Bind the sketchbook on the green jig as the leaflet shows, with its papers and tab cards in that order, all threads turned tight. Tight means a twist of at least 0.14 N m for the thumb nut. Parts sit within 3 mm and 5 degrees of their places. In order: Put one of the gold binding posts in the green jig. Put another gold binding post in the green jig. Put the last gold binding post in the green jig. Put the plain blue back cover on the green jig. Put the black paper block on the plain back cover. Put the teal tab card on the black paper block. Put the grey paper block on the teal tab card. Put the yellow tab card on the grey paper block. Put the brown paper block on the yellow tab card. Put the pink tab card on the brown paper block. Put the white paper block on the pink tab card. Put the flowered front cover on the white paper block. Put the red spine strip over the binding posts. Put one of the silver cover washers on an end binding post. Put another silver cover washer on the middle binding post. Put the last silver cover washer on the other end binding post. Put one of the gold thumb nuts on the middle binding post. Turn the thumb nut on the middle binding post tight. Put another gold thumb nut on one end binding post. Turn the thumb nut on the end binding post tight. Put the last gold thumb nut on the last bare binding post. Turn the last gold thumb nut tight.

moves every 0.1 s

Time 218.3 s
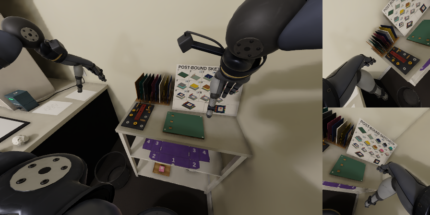C540 R540550320500600500548500588096t515488623i521606624m504606625r487607622l472604602e571478232 L422556361500600500452500412096t515512623i521394624m504394625r487393622l472396602e374535275

hold
R500499500 L500498500
R500495500e500495500 L500495500e500495500
R500490500e500489500 L500490500e500490500
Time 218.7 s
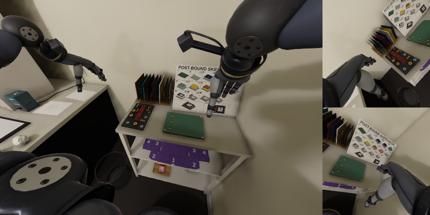C540 R540550320500600500548500588096t515488623i521606624m504606625r487607622l472604602e571479232 L422556361500600500452500412096t515512623i521394624m504394625r487393622l472396602e374536276

R500485499e500485500 L500486499e500485499
R501482499e500482500 L500482499e500482500
R501478500e501480499 L500477500e500479501
R500474500e501479499 L501473500e501479503
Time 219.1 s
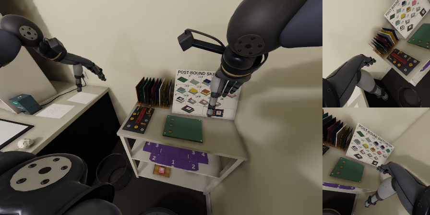C540 R540549320500600500548500588096t515488623i521606624m504606625r487607622l472604602e571479232 L422555361500600500452500412096t515512623i521394624m504394625r487393622l472396602e374536276

R500476500e501479499 L501477500e500479501
R500478500e500479500 L500479500e500479500
R500480500e500479500 L500479500e500479500
R500479500e500479500 L500479500e500479500
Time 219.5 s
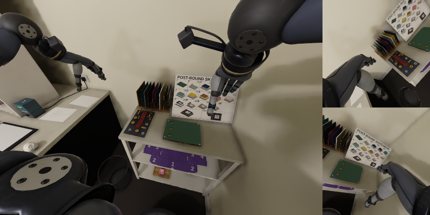C540 R540549320500600500548500588096t515488623i521606624m504606625r487607622l472604602e571479232 L422554361500600500452500412096t515512623i521394624m504394625r487393622l472396602e374536276

R500479500e500479500 L500479500e500479500
R500480500e500479500 L500480500e500479499
R500480500e500479500 L500479500e500479500
R500479500e500479500 L500478499e500479500
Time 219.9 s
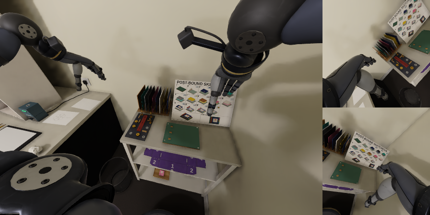C540 R540549320500600500548500588096t515488623i521606624m504606625r487607622l472604602e571479232 L422554361500600500452500412096t515512623i521394624m504394625r487393622l472396602e374536276

R500480500e500479500 L500480500e500479500
R500480499e500479500 L500480500e500479500
R501479499e500479500 L500479500e500479500
R501478500e500479500 L501478500e500479500
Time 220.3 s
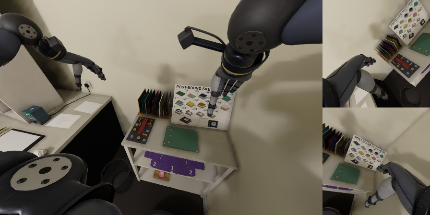C540 R540549319500600500548500588096t515488623i521606624m504606625r487607622l472604602e571479232 L422554361500600500452500412096t515512623i521394624m504394625r487393622l472396602e374536276

R500479500e500479500 L501479499e500479500
R500480500e500479500 L500480499e500479499
R500479500e500479500 L500479500e500479500
R500479500e500479500 L500479500e500479500
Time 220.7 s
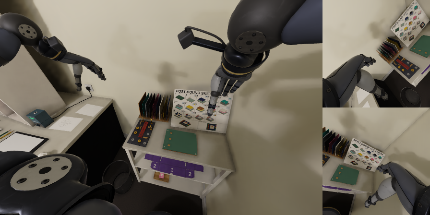C540 R540549320500600500548500588096t515488623i521606624m504606625r487607622l472604602e571479232 L422554361500600500452500412096t515512623i521394624m504394625r487393622l472396602e374536276

R500479500e500479500 L500479500e500479500
R500479500e500479500 L500479500e500479500
R500479500e500479500 L500479500e500479500
R500482499e500479500 L500482500e500480499
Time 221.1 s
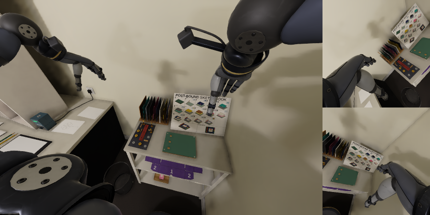C540 R540549320500600500548500588096t515488623i521606624m504606625r487607622l472604602e571479232 L422555361500600500452500412096t515512623i521394624m504394625r487393622l472396602e374536276

R500486499e499480501 L500486500e499480497
R501491500e499486501 L500491500e500486498
R501496500 L500495499
hold
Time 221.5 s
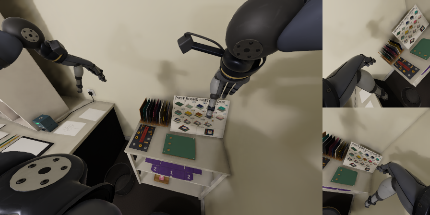C540 R540551320500600500548500588096t515488623i521606624m504606625r487607622l472604602e571478233 L422556361500600500452500412096t515512623i521394624m504394625r487393622l472396602e374535275

L501499500
hold
hold
hold
B500500502
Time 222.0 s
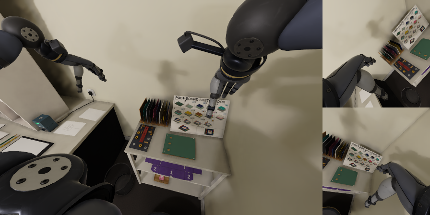C540 R540550320500600500548500588096t515488623i521606624m504606625r487607622l472604602e571478232 L422556361500600500452500412096t515512623i521394624m504394625r487393622l472396602e374535275

B500500506
B500500512
B500500518
B500500524
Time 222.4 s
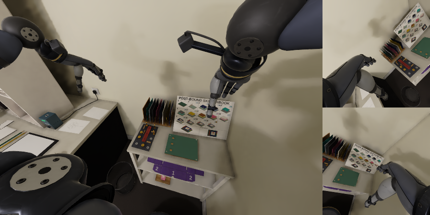C540 R540550320500600500548500588096t515488623i521606624m504606625r487607622l472604602e570478232 L422556361500600500452500412096t515512623i521394624m504394625r487393622l472396602e373535275

R499500500 L498500499 B500500529
R499500500 B500500534
B500500538
B500500543
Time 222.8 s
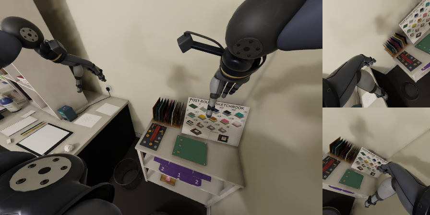C540 R540550320500600500548500588096t515488623i521606624m504606625r487607622l472604602e571478231 L422556361500600500452500412096t515512623i521394624m504394625r487393622l472396602e374535277

B500500548
B500500552
R499499500 B500500556
B500500560
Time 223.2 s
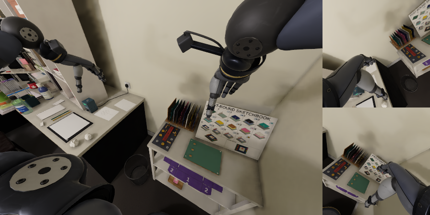C540 R540550320500600500548500588096t515488623i521606624m504606625r487607622l472604602e571478231 L422556361500600500452500412096t515512623i521394624m504394625r487393622l472396602e375535278

L499499499 B500500564
B500500568
B500500571
B500500574
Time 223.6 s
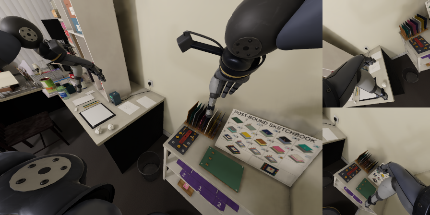C540 R540550320500600500548500588096t515488623i521606624m504606625r487607622l472604602e571478230 L422556361500600500452500412096t515512623i521394624m504394625r487393622l472396602e375535278

B500500576
B500500578
B500500580
R500500499 B500500582
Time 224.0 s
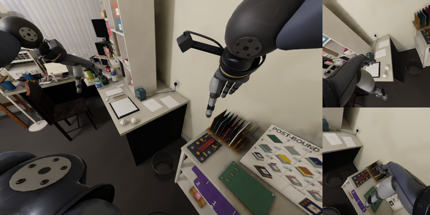C540 R540550320500600500548500588096t515488623i521606624m504606625r487607622l472604602e570478232 L422556361500600500452500412096t515512623i521394624m504394625r487393622l472396602e373535275

B500500584
B500500585
B500500585
B500500585
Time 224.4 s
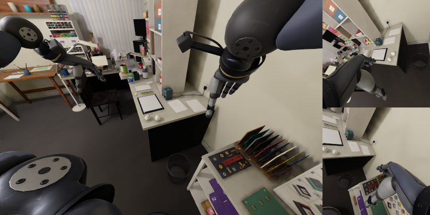C540 R540550320500600500548500588096t515488623i521606624m504606625r487607622l472604602e571478230 L422556361500600500452500412096t515512623i521394624m504394625r487393622l472396602e375535279

L500500499 B500500585
B500500585
B500500584
B500500583
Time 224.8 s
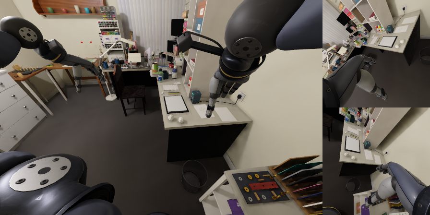C540 R540550320500600500548500588096t515488623i521606624m504606625r487607622l472604602e571478230 L422556361500600500452500412096t515512623i521394624m504394625r487393622l472396602e375535278

B500500581
B500500579
B500500577
B500500575
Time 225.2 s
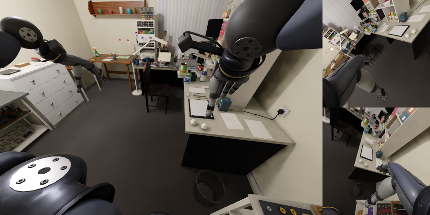C540 R540550320500600500548500588096t515488623i521606624m504606625r487607622l472604602e571478230 L422556361500600500452500412096t515512623i521394624m504394625r487393622l472396602e375535278

B500500572
B500500568
L501499500 B500500565
B500500561
